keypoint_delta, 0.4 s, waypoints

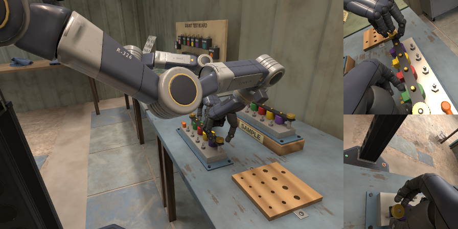R 135 341 561, 0 100 0, -98 0 20, 28, tips 15 25 124, 24 69 125, 6 68 125, -10 40 66, -21 39 60. L 101 364 734, -24 97 -10, -37 0 93, 14, tips 15 -27 124, 15 -67 126, 6 -44 74, -10 -41 67, -21 -39 60. Base. Camera 425, -2 41 91, 100 5 0

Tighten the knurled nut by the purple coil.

R500500500t500500500i500500500m500500500r500500500l500500500 L500501500502501494497501507t500494500i500505500m500500500r500500499l500500500 B500500500
